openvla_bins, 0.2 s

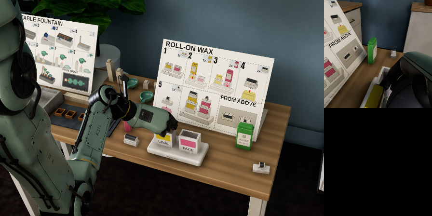R 5 58 1261, 25 33 91, 92 21 -33, 29, tips 19 23 149, 20 90 150, 8 54 76, -13 51 68. Camera 967, -6 -77 -64

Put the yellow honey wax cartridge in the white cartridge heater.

128 128 128 128 128 128 32 126 114 134 126 142 134 128 128 128 128 128 128
